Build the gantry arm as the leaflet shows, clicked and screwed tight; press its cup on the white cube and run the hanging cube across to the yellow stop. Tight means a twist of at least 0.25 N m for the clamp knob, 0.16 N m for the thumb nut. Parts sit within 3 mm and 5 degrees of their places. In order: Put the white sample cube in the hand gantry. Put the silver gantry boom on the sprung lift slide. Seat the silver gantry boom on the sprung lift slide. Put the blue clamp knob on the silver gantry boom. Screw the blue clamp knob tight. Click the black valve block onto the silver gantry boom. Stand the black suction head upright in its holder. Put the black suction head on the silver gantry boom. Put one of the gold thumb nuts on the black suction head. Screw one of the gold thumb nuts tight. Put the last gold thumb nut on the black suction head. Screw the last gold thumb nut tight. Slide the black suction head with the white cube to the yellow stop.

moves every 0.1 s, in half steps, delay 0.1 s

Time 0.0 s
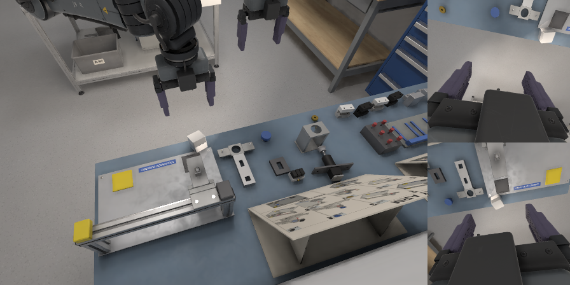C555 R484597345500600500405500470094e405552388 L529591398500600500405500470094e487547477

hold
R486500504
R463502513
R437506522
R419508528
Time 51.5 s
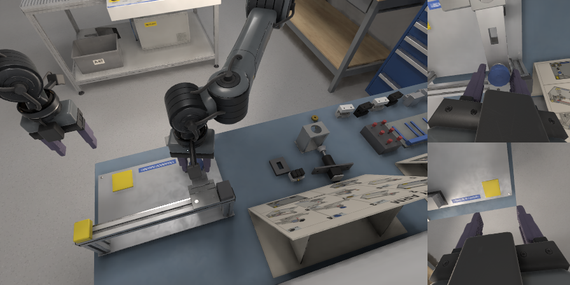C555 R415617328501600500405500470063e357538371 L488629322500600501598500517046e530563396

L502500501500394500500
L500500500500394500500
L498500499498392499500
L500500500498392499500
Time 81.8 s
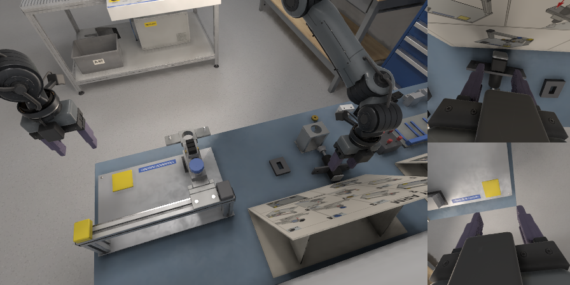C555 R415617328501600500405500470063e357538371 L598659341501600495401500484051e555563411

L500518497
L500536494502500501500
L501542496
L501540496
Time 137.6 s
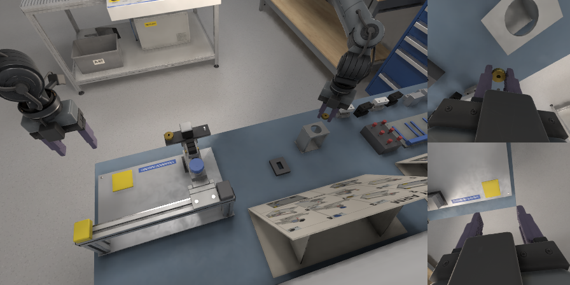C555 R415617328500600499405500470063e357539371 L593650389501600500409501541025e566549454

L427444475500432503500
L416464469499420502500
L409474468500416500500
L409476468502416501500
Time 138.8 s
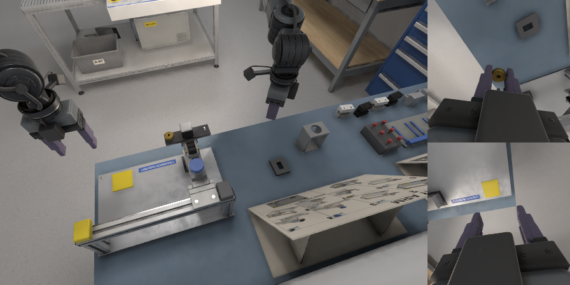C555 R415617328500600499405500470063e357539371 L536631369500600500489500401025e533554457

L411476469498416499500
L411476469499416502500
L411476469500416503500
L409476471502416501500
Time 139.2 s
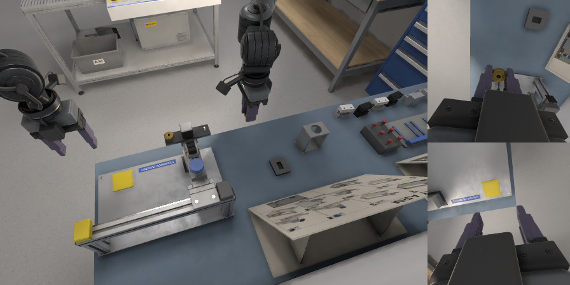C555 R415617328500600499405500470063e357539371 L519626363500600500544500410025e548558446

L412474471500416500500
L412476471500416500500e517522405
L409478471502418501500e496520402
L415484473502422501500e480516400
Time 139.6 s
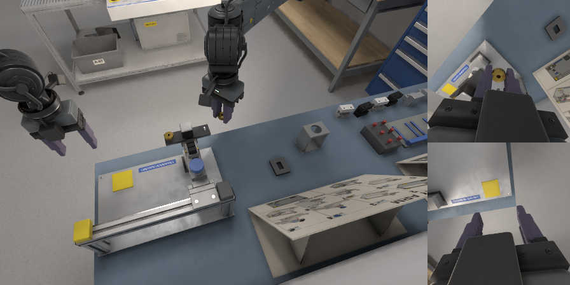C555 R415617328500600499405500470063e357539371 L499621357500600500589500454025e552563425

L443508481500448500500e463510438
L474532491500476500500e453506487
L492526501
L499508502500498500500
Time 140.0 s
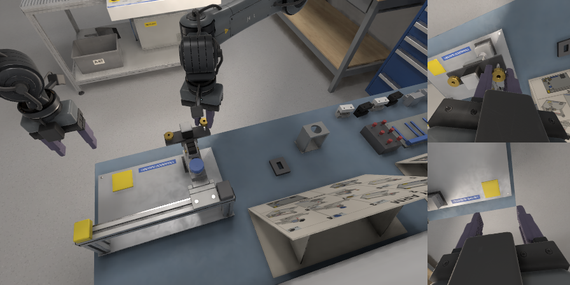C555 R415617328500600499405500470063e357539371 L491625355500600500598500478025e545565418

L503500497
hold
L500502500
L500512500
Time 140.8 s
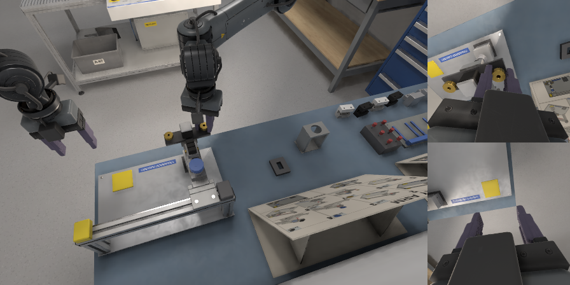C555 R415617328500600499405500470063e357539371 L491629354500600500597500476025e539565421

L501504498500586500500e513500513
L501504498500604500500
L501502498500606500500
L501502498500608500500
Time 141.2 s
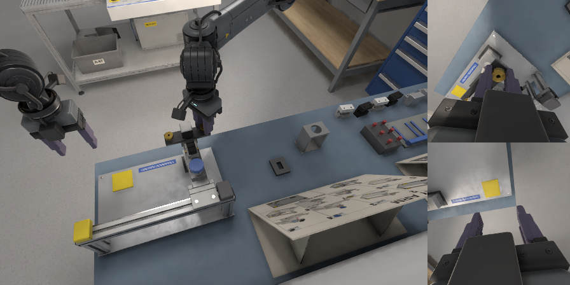C555 R415617328500600499405500470063e357539371 L491629354500600500550500413025e542565424

L501502498500608500500
L501502498499608502500
L501502498499608502500
L501502498500608500500
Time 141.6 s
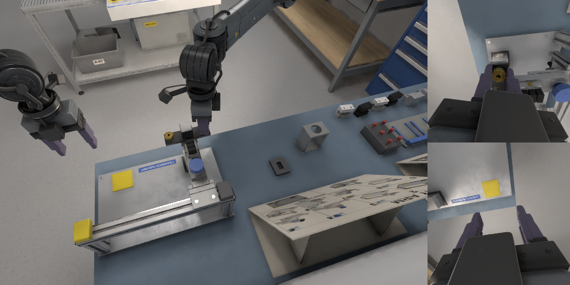C555 R415617328500600499405500470063e357539371 L491629354499600500481500402025e544564426

L501502498498608499500
L501502498498608499500
L501502498500608500500
L501502498500606500500
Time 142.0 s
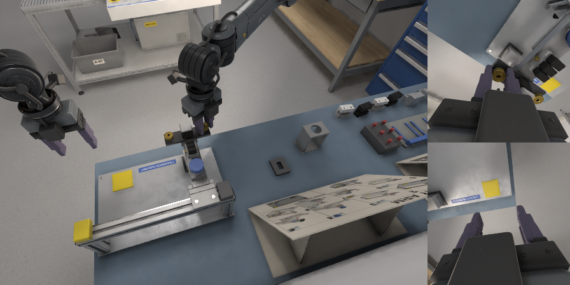C555 R415617328500600499405500470063e357539371 L491629354500600500411500455025e544564427

L501502498500606500500
L500502497500608500500
L500502497500608500500
L500502497500608500500
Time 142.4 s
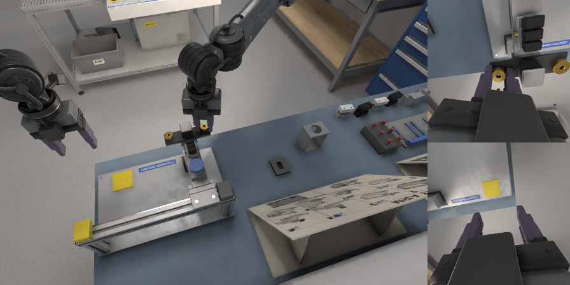C555 R415617328500600499405500470063e357539371 L491629354500600501406500533025e543564426

L500502497500608500500
L500502497499608502500
L500502497499608502500
L500502497500608500500e493502471
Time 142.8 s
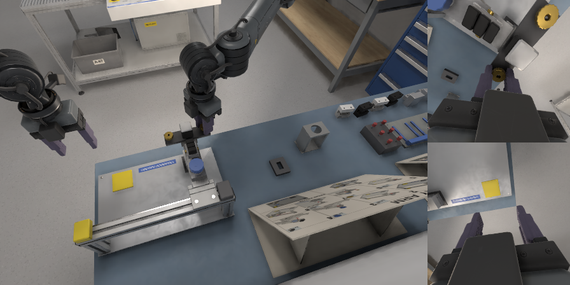C555 R415617328500600499405500470063e357539371 L491630354500600500450500587025e542564424

L500502497500608500500
L500502497500608500500
L500502497498608499500
L500502497499608502500e504502480
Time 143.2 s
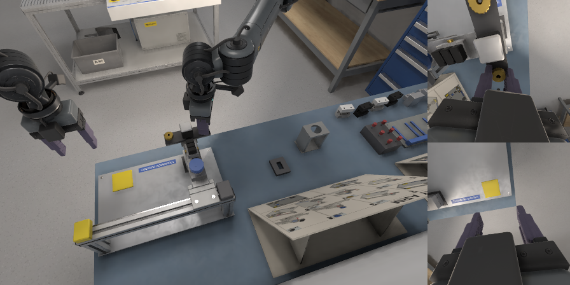C555 R415617328500600499405500470063e357539371 L491630354500600500529500596025e540565418

L500502497499608502500e504502493
L501502498498608499500e508500496
L501502498498608499500e510498498
L501502498500608500500e508498496
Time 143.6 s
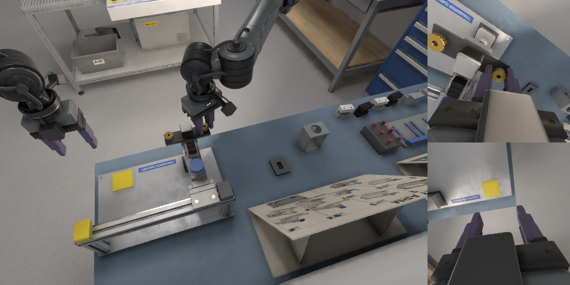C555 R415617328500600499405500470063e357539371 L491630354500600500593500536025e540565417

L501500498500608500500e504500495
L501500498500608500500e505500497
L501500498500608500500e504500501
L501500498500606500500e504500498
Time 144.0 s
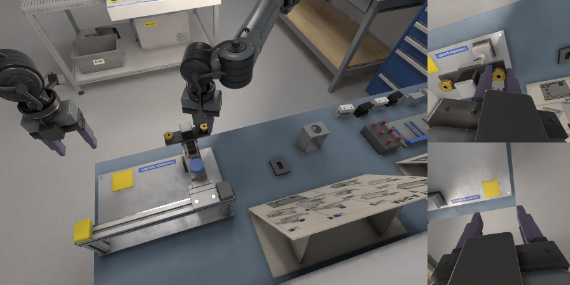C555 R415617328500600499405500470063e357539371 L491630354500600500594500466025e540565417

L501500498500606500500e503500497
L501500498500606500500e501500496
L501500498500600500500e499500492
L501500498500562500500
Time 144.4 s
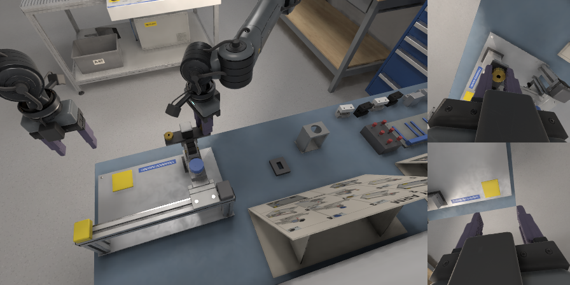C555 R415617328500600499405500470063e357539371 L491630354500600500542500409025e541565416

hold
hold
L501500498500500500510
L501500498500500500506
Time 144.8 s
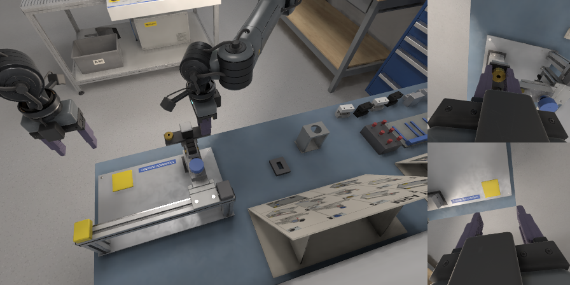C555 R415617328500600499405500470063e357539371 L491630354500600500533500406025e541565415

hold
hold
L500500500500492500500
L500500500500454500500
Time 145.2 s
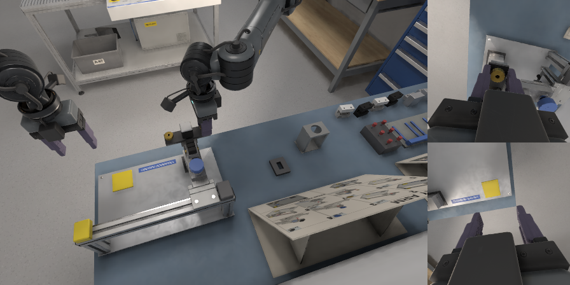C555 R415617328500600499405500470063e357539371 L491630354500600500539500408031e541565415

L500500500500414500500
L499502502500396500500
L500500500500394500500
L500500500500394500500
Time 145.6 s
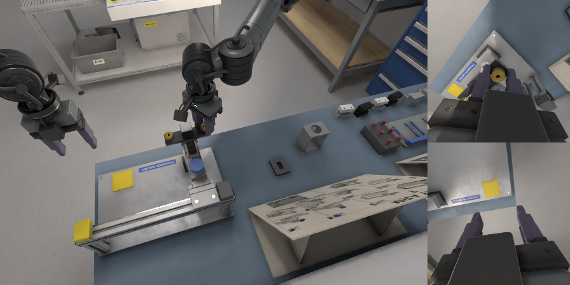C555 R415617328500600499405500470063e357539371 L491630354500600500588500453031e541565421

L500500500498394499500
L500500500498396499500
L500500500497396500500
L500500500499394502500
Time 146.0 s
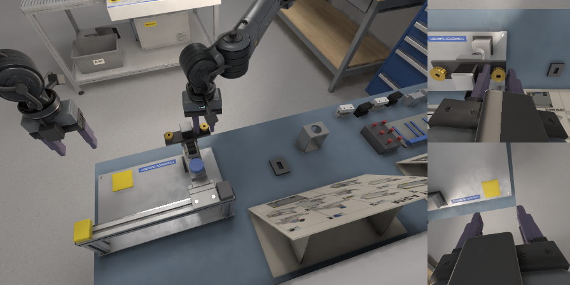C555 R415617328500600499405500470063e357539371 L491630354500600500595500532031e543564424

L500500500500394500500
L499500502500396500500
L500500500498396499500
L500500500498394499500
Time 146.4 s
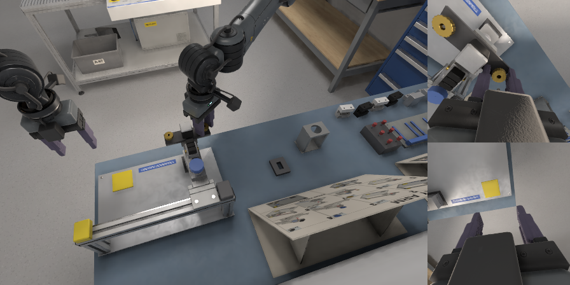C555 R415617328500600499405500470063e357539371 L491630354500600500542500591031e544564427

L501498498500394500500
L500500500500396500500
L500500500500396500500
L500500500500394500500
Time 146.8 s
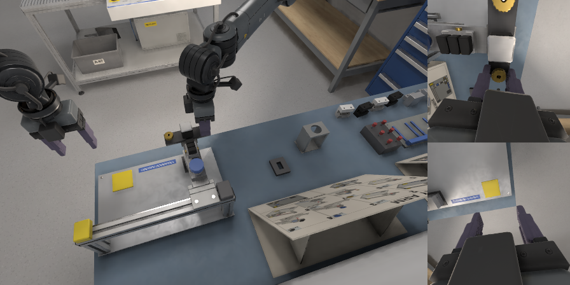C555 R415617328500600499405500470063e357539371 L492630354500600500454500589031e544564427

L500500500500394500500
L500500500501394498500
L500500500501394498500e490504481
L500500500498396499500
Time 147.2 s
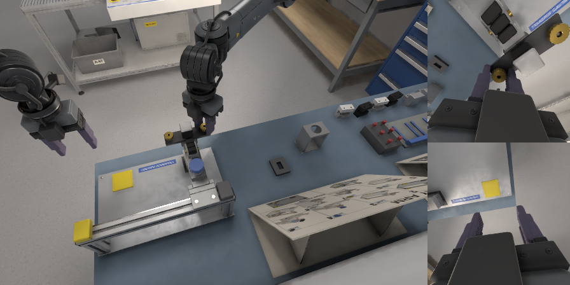C555 R415617328500600499405500470063e357539371 L491630354500600500404500528031e543564425

L497500500498396499500
L500500500500394500500
L500500500500394500500
L500500500501394498500
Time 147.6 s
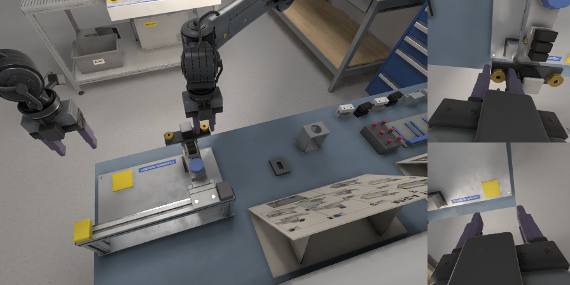C555 R415617328500600499405500470063e357539371 L491630354500600500414500450031e539565422

L500500500501396498500
L501500498500396500500e485500493
L500500500500394500500e492498501
L502502501500394500500e497498500
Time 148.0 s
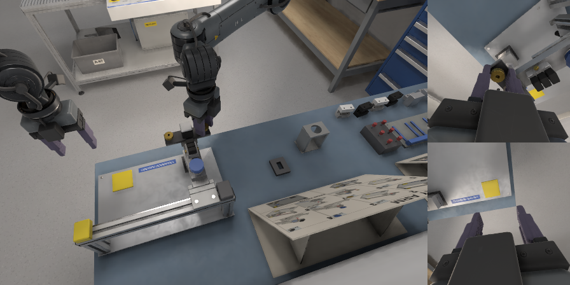C555 R415617328500600499405500470063e357539371 L492630354500600500477500403031e536565420

L500500500500394500500e501500498
L500500500500394500500e504500498
L501500498500394500500e503500500
L500500500500394500500e498500499
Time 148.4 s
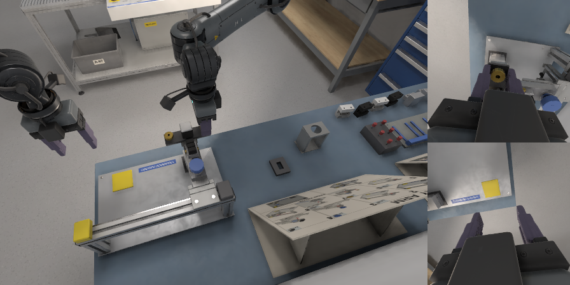C555 R415617328500600499405500470063e357539371 L492630354500600500554500416031e536565420

L499500502500394500500e500498500
L498500499500394500500e500498500
L500500500500402500500e498500499
L500500500500438500500
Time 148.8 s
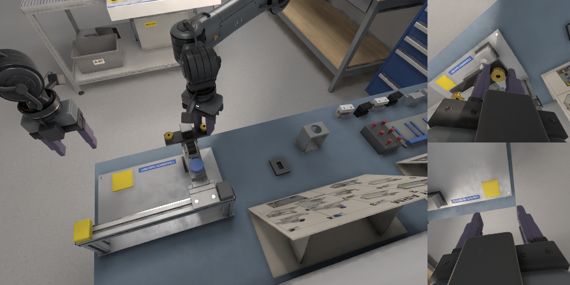C555 R415617328500600499405500470063e357539371 L491630354500600500597500475031e536565420

hold
hold
L500500500500500500489
hold
hold
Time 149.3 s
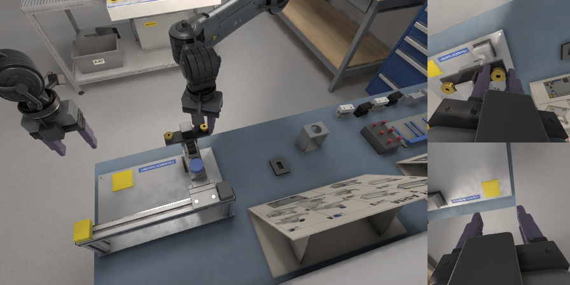C555 R415617328500600499405500470063e357539371 L491630354500600500598500479030e535565420

hold
hold
hold
L500500500500508500492
L500500500500546500500
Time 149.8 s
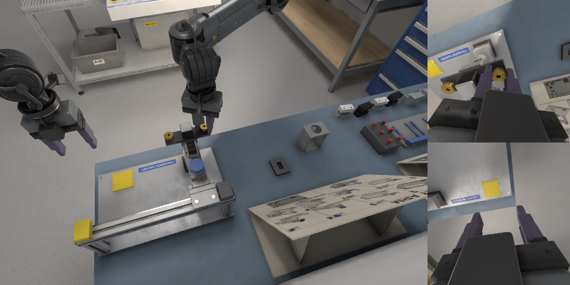C555 R415617328500600499405500470063e357539371 L491630354500600500598500478025e535565420

L500500500500586500500
L500500500500602500500
L503500500500606500500
L503500500500608500500
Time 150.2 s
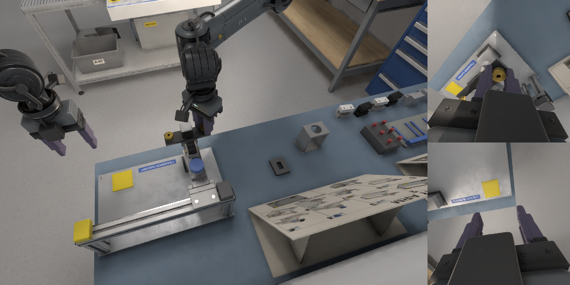C555 R415617328500600499405500470063e357539371 L491630354500600500566500425024e540565422

L503500500500608500500
L503500500500606500500
L501500498500606500500
L503500497500608500500
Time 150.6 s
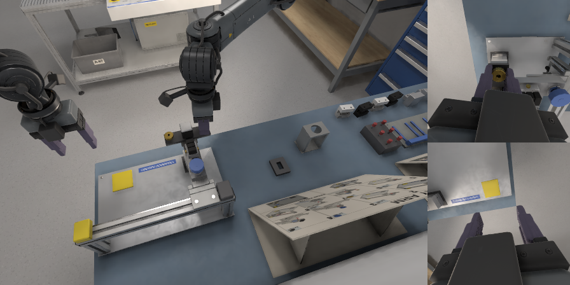C555 R415617328500600499405500470063e357539371 L491630354500600501481501402024e543564425

L503500497499608502500
L503500497499606502500
L503500497498606499500
L503500497498608499500
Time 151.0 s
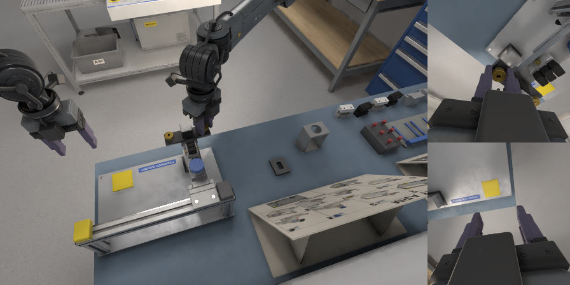C555 R415617328500600499405500470063e357539371 L491630355500600500416500446024e544564427

L501500496500608500500
L501500496500606500500
L501500496500606500500
L501498496499608502500
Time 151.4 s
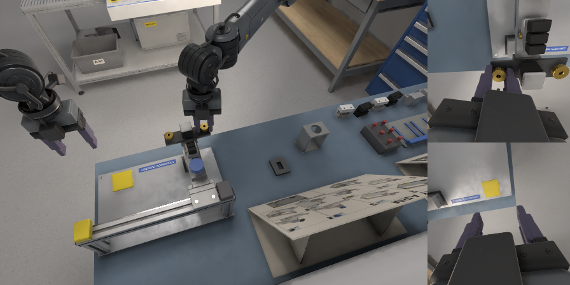C555 R415617328500600499405500470063e357539371 L491630355500600501403500524024e544564427

L501498496499608502500
L498498496500606500500
L498498496500606500500
L498498496499608502500e491502477
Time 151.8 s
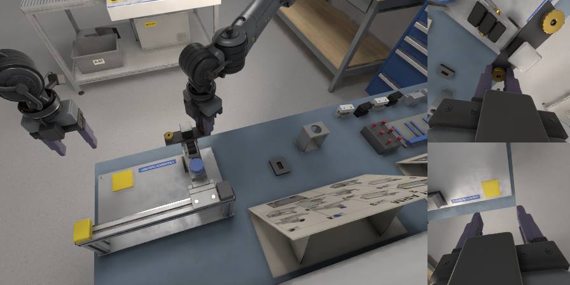C555 R415617328500600499405500470063e357539371 L492630355500600501442500581024e543564425

L498498496499608502500
L498498496500606500500
L498498496500606500500
L498498499499608502500
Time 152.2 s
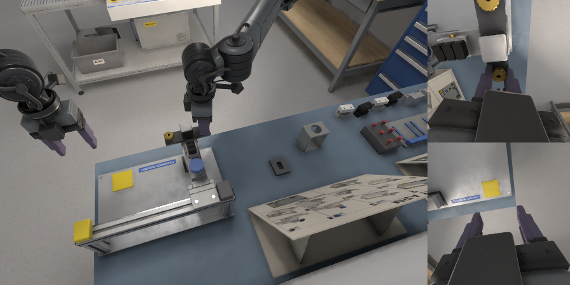C555 R415617328500600499405500470063e357539371 L492630354501600500529500596024e541565419

L498498499499608502500e497500479
L498498499500606500500e498500490
L498498499500606500500e500500500
L498498499500606500500e497500500
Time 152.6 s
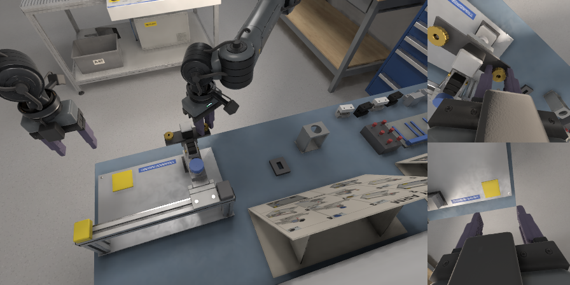C555 R415616328500600499405500470063e357539371 L491630354500600500584500554024e541565417

L500498500500606500500e497500500
L500498500500608500500e497500503
L500498500500608500500e496500505
L500498500500606500500e494500500
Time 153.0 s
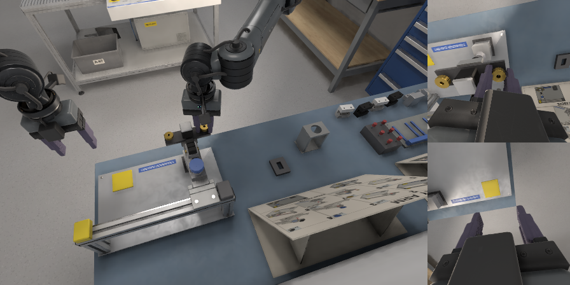C555 R415617328500600499405500470063e357539371 L491630354500600500597500475024e541565417

L501498498500606500500e494498500
L501498498500606500500e496498499
L501498498500598500500e495500496
L501498498500562500500
